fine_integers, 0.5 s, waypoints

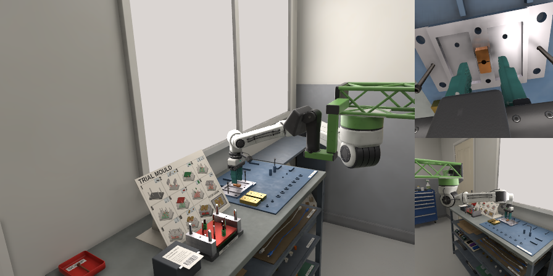R 920 -93 62, 1 0 -100, -1 -100 0, 40. Base. Camera 116 1240 717, 57 -78 -26, -81 -58 -6
92032,-9273,6212,-31415,120,-79,3971,0,0,0

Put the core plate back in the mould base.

92082,-9282,3168,-31428,265,-67,3972,3,-1,1
